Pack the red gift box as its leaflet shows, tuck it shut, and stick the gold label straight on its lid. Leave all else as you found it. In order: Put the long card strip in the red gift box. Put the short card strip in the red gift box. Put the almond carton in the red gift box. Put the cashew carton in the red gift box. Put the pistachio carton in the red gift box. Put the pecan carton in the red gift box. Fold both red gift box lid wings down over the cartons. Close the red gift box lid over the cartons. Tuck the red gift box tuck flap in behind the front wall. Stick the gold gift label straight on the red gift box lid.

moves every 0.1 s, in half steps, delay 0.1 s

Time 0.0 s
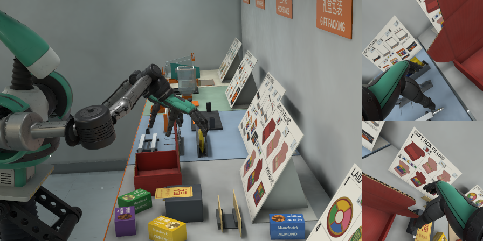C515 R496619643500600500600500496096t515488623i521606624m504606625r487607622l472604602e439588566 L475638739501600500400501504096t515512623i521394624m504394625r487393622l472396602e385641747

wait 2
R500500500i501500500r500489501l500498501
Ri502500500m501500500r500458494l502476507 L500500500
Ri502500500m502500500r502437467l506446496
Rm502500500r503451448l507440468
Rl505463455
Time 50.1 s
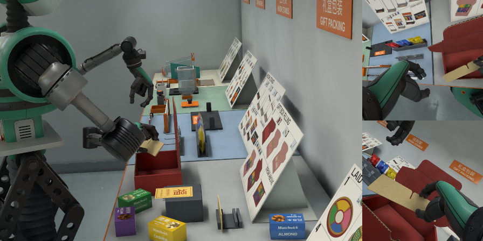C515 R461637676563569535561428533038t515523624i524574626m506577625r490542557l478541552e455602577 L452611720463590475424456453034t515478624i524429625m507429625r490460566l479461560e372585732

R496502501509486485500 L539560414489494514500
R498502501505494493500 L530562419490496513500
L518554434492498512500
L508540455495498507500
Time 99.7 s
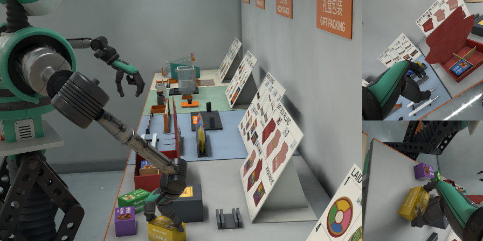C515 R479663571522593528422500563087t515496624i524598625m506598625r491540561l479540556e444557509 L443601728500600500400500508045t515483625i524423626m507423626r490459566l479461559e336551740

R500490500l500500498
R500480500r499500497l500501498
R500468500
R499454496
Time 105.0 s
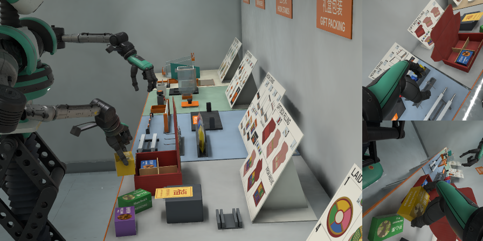C515 R444636640535593507479501598087t515495624i524598625m507598625r490543556l478541551e387568548 L455601749500600500409500542045t515483625i524423626m507423626r490459566l479461559e358551798

R529494554500506500500
R541494573500506500500
R549492589500506500500
R553492596500508500500
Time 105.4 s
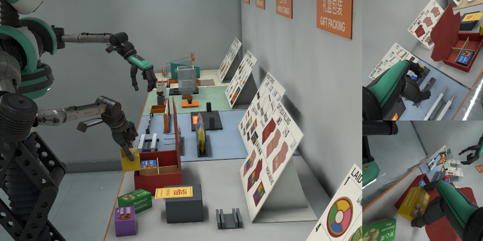C515 R449635649535593506482501598087t515495624i524598625m507598625r490543556l478541551e394577554 L455601749500600500409500542045t515483625i524423626m507423626r490459566l479461559e358551798

R552494598501508498500
R552496598501508498500
R551500595501506498500
R551506595501506498500
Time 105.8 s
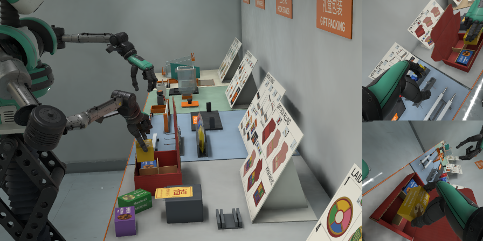C515 R460634669535593504487501599087t515495624i524598625m507598625r490543556l478541551e407589571 L455601749500600500409500542045t515483625i524423626m507423626r490459566l479461559e358551798

R548520588501506498500
R543530576501506498500
R528532551501506498500
R514528527
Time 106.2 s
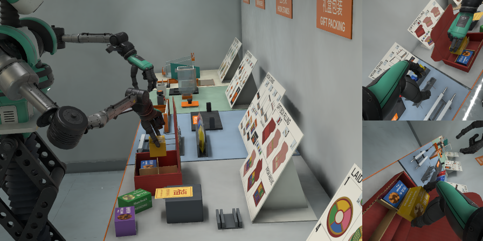C515 R470638687535593503491501600087t515495624i524598625m507598625r490543556l478541551e416594589 L455601749500600500409500542045t515483625i524423626m507423626r490459566l479461559e358551798

R505518508
hold
hold
hold
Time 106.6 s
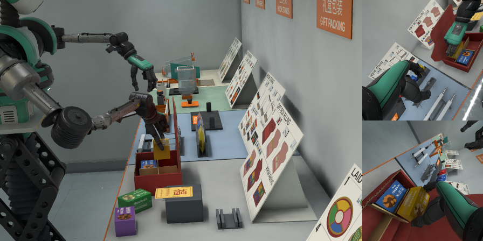C515 R472642691536593502493500600087t515495624i524598625m507598625r490543556l478541551e416596593 L455601749500600499409500542045t515483625i524423626m507423626r490459566l479461559e358551798

hold
R505500503
R511504504
R520512509
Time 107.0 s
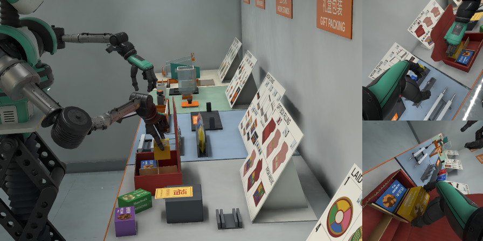C515 R472642691536593502493500600087t515495624i524598625m507598625r490543556l478541551e416596593 L455601749500600499409500542045t515483625i524423626m507423626r490459566l479461559e358551798

R523520511
R517530507
R506536501
R498532496
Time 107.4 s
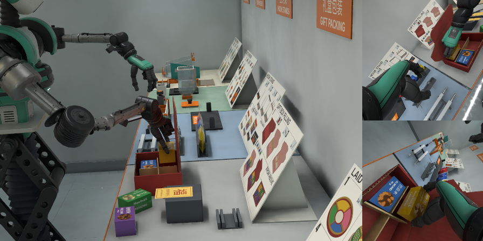C515 R476647692536593502493500600087t515495624i524598625m507598625r490543556l478541551e417596597 L455601749500600499409500542045t515483625i524423626m507423626r490459566l479461559e358551798

R495524492
R498522492
R499526495
R498528499
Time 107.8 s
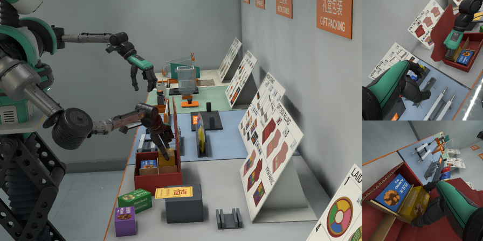C515 R476653691536593502493500600087t515495624i524598625m507598625r490543556l478541551e416597597 L455601749500600500409500542045t515483625i524423626m507423626r490459566l479461559e358551798

R499524502t499511501i499492501m500495501
R500518500
R500510500
hold
